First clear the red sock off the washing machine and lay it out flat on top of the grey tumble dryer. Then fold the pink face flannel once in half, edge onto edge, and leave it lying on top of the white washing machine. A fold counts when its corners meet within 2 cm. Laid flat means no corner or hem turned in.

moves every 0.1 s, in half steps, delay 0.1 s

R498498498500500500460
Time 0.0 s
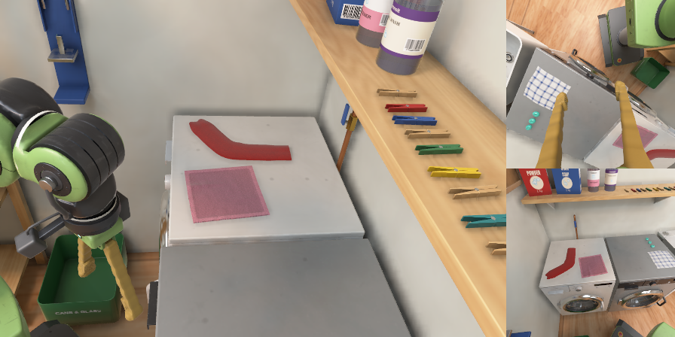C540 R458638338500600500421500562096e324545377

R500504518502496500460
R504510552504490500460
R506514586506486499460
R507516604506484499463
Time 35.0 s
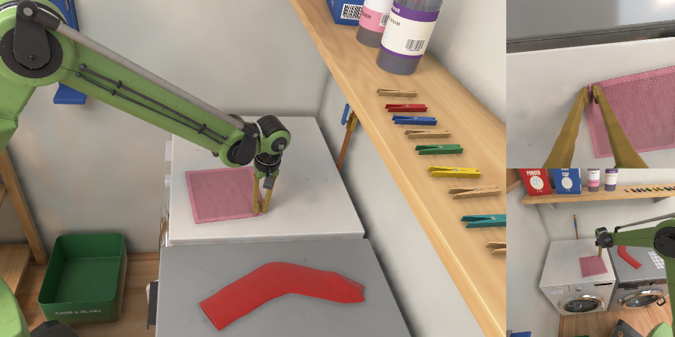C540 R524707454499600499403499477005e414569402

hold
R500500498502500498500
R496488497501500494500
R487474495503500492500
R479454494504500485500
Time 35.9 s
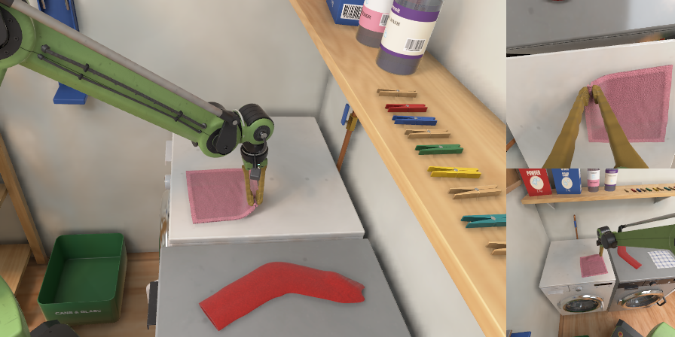C540 R519696452512599503404513477005e400559396

R442448485505500477490
R442460483506500479500
R446468484504500481500
R467482492503500490500
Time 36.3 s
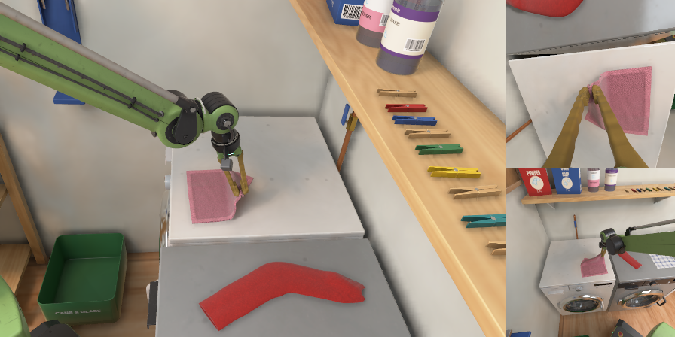C540 R507685450528596507407529478004e380550388

R488494497502500496500
hold
hold
hold
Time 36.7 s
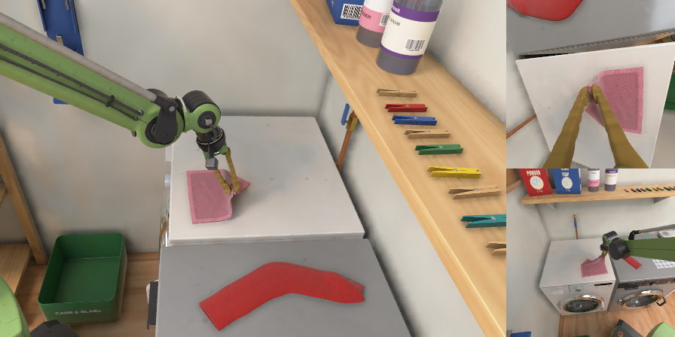C540 R503684449533594508409534478004e375548386

hold
hold
R474508489503502490500
R451522480504504481500
R434534474505504475500
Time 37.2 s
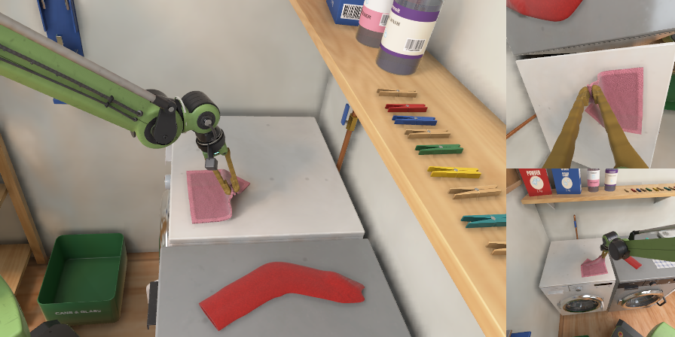C540 R502685448535593508409536479004e373547385

R437544475505504473500
R441552479505504473500
R447552482507504473500
R464548488506502479500
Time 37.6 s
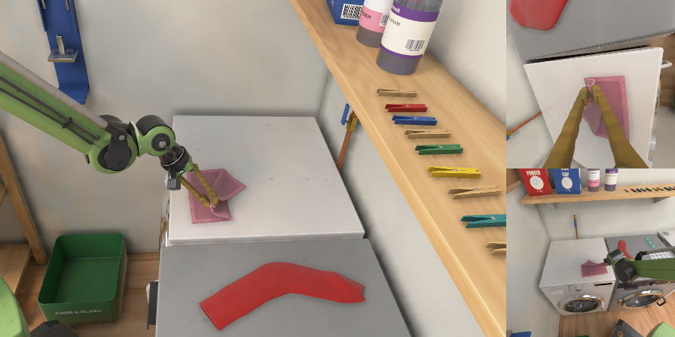C540 R489693444553584510418554483004e366546383

R473536493502502484511
R485518496501502492500
hold
R500498496
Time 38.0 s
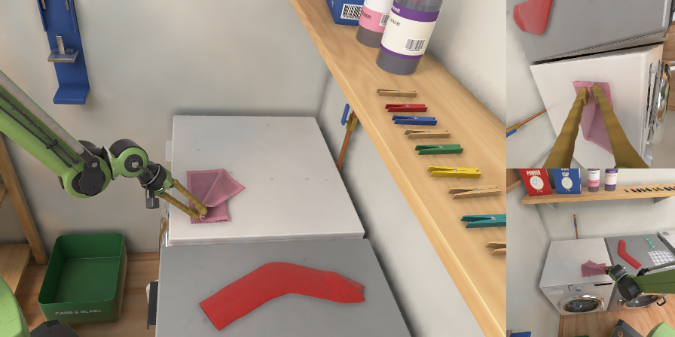C540 R483702442564576512425565486010e371547387

R498496496
R485488496
R473474493500502502509
R469460492503510508500
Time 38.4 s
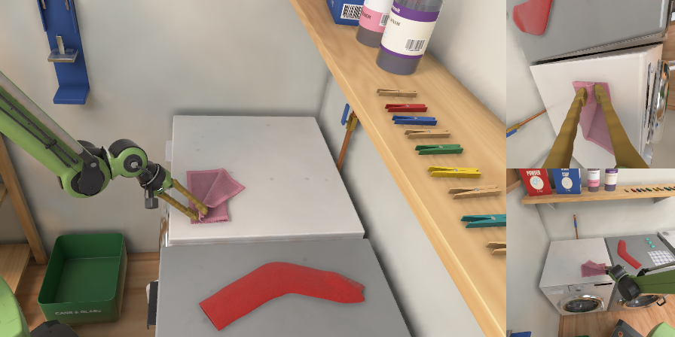C540 R482701442563577512425564486015e369547387

R473450495506520515525
R493452511506526519500
R515462526507528521500
R533478538507530521500
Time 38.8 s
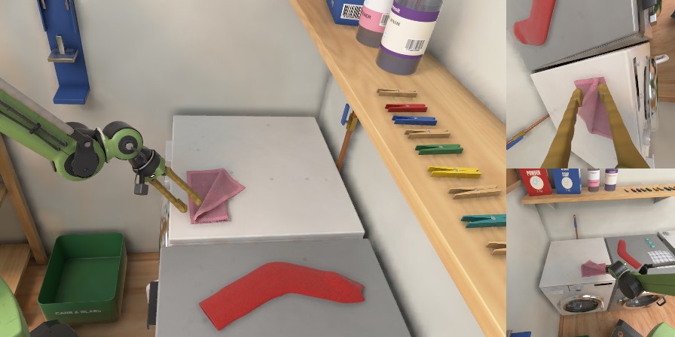C540 R477692442557582507418557498036e358544380

R537488540509530521500
R540496544509530521500
R542498543507530521500
R540498544507528521500
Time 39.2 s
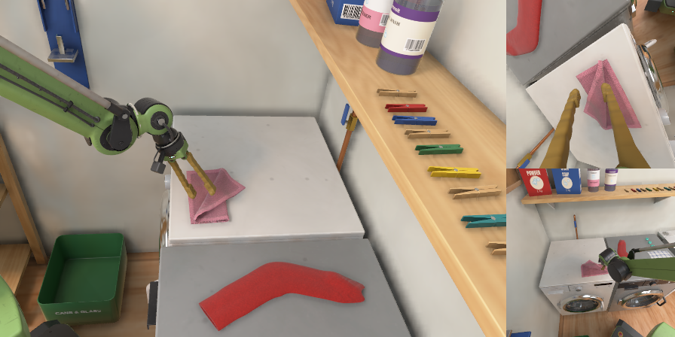C540 R485689451544590500412543519044e365546385

R540496546508528519500
R540496544508528519500
R540496544507530521500
R542498543507530521500
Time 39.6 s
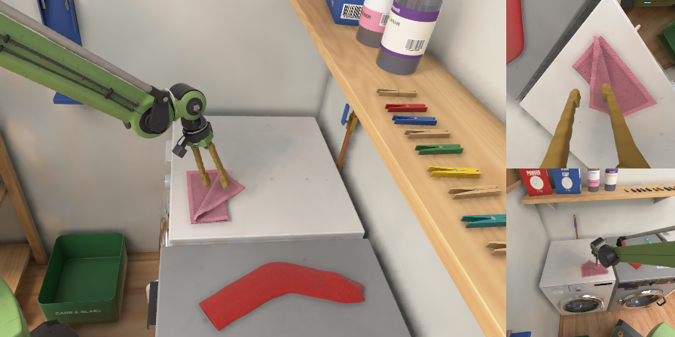C540 R493689460529596497412528539044e377550393

R540496546509528521500
R540496546509528521500
R540496546509528521500
R538498544508528519500
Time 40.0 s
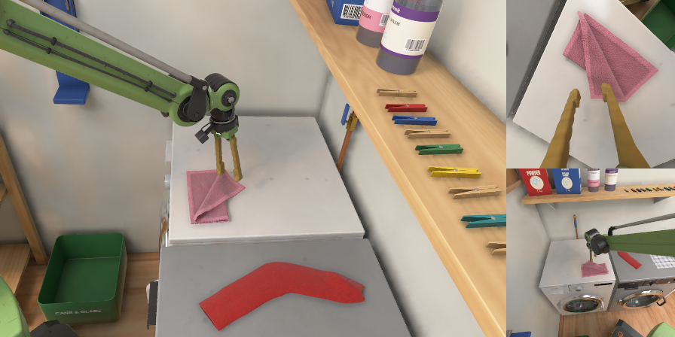C540 R502689470513599497420512558044e390556401

R535496538506526517500
R523496523505516511500
R507498507502506504500
hold
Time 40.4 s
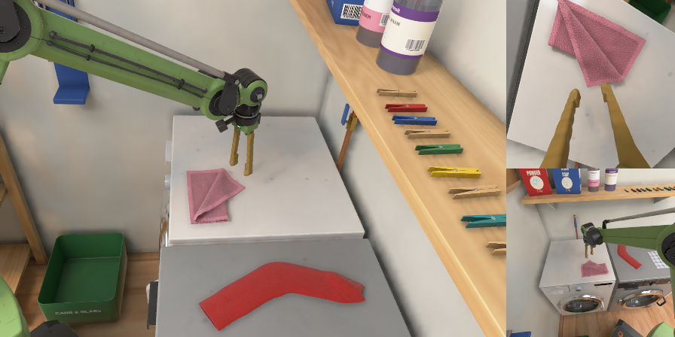C540 R509689478500600499430500571044e400562406

R498496498
hold
hold
hold
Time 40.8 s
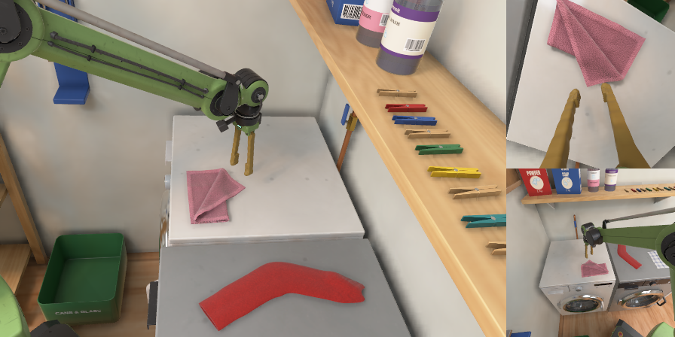C540 R509689478500600500430500572044e400562406

R500496500
hold
hold
R498498498
hold
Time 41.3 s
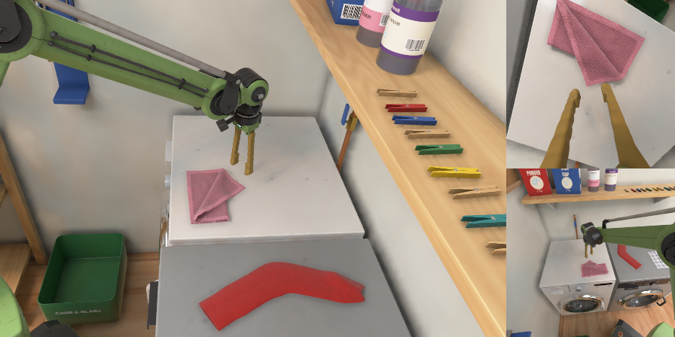C540 R509689478500600500430500572044e400562406

R502512496
R505538493500498500500
R507560493
R507570493500498500500
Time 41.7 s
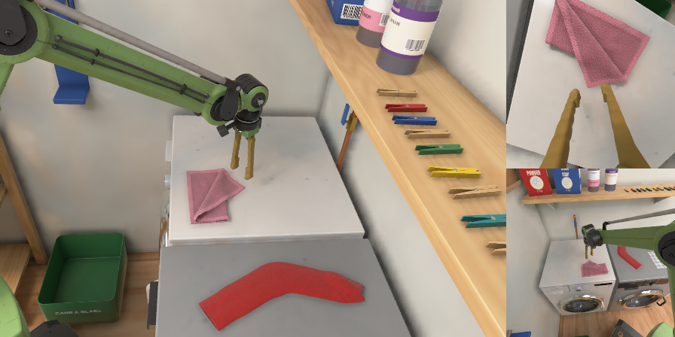C540 R509694478500600500430500571044e402563407

R505566495500498500500
R502552498
R496530500500500500489
R492512503
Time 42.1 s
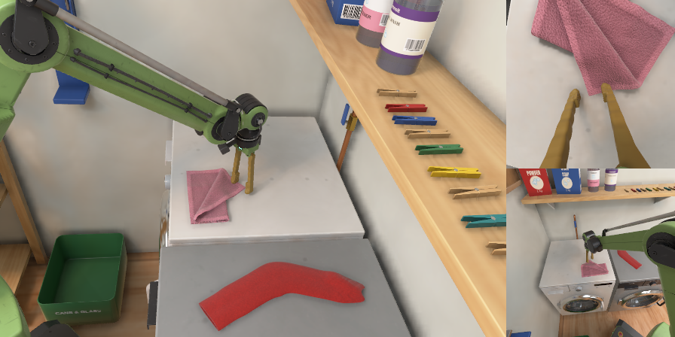C540 R510707477500600500429500570044e408568410

R491504507500500500478
R491502509
R489504509500500500474
R489504511
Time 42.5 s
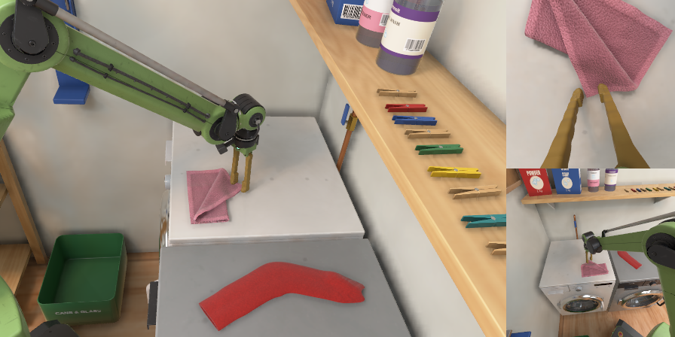C540 R509707479499600500429499570027e407568411

R493504507500500498490
R496504502498500498493
R498504500498500498494
R500504500500500500494
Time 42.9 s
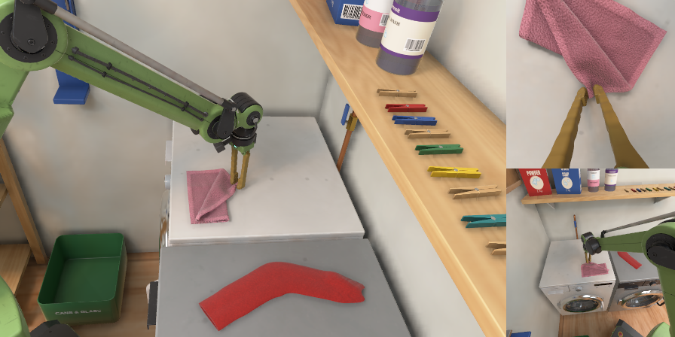C540 R507707480500600500429500571011e407568411

R500504498500500500495
hold
hold
hold
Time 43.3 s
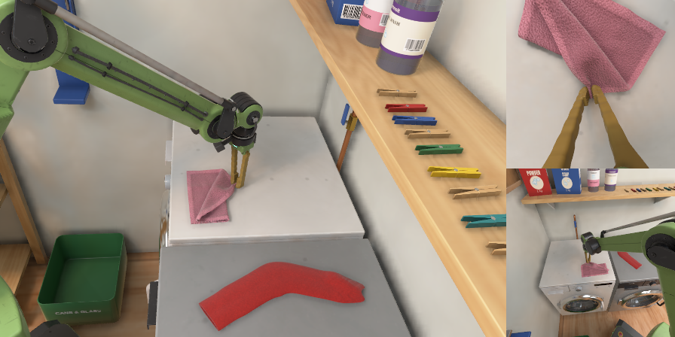C540 R507707480499600500429499570004e407568411

hold
R502502498500500498490
hold
hold
R498496498498494498500
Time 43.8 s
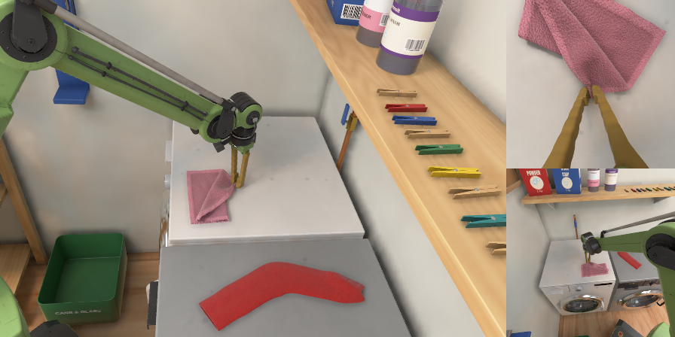C540 R507707480500600500429500570004e406568411

R492480501495488493500
R482466504492480487500
R475454507490474483500
R473452507490472481500
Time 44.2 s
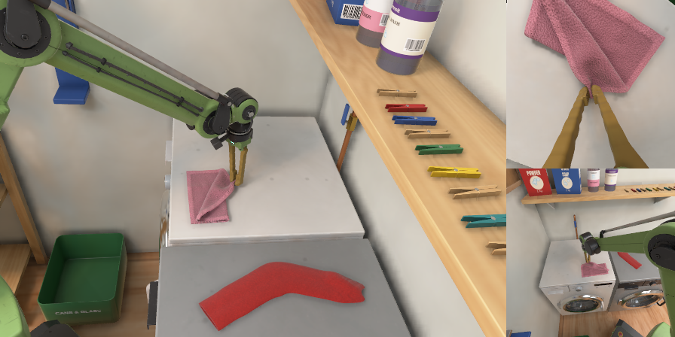C540 R505704481505600497424505564004e403565411

R469454510490472481500
R465458508490472481500
R461462511490472483500
R459466511490472483500
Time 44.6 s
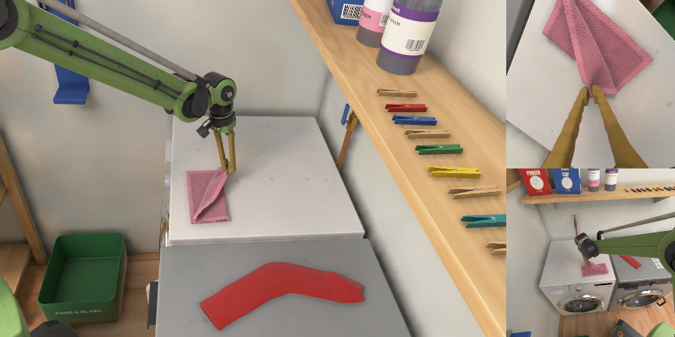C540 R499695483519598492414520547004e392559409

R457472511488472481500
R465480510490478485500
R480490504
R496496498
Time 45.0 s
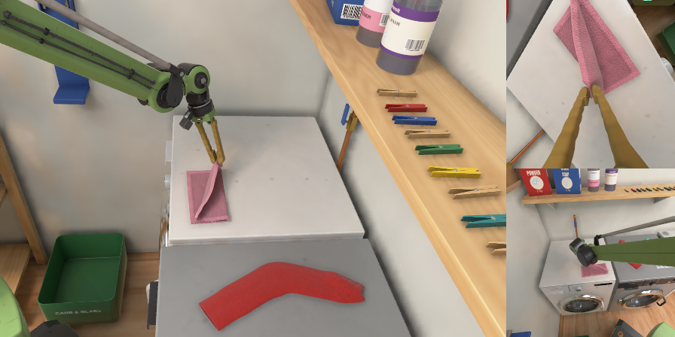C540 R491689486532594490410534528004e382555407

hold
hold
hold
hold
R484504502501490492500
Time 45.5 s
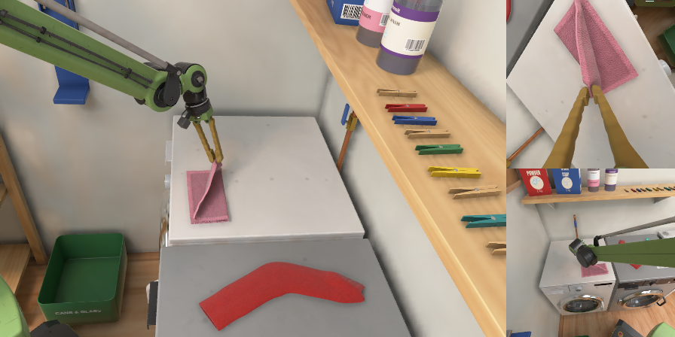C540 R490689486532594490410534527004e381554406

R470512506500478484500
R463514507499472478500
R466516506498472480500
R466520506498472480500
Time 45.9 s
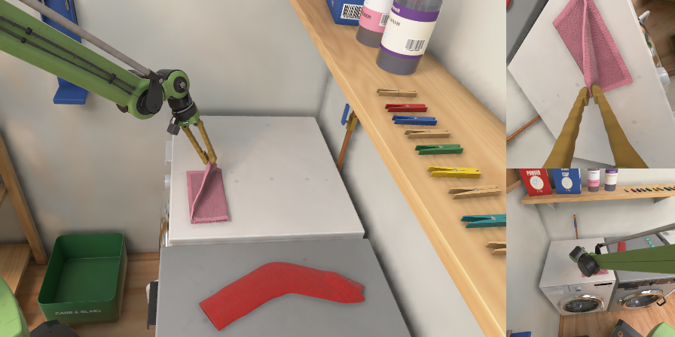C540 R485692487544590495411544514004e377553405

R466522506500474480500
R468524506500474480500
R472524505500474482500
R476526505498474482500
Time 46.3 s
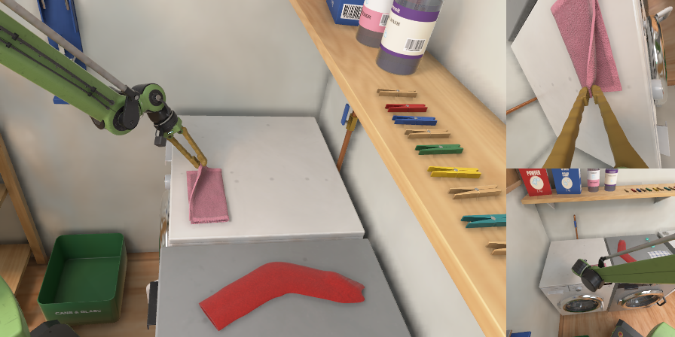C540 R478697489557582504418557497003e374552405

R478524505498476484500
R486514502499486490500
hold
hold
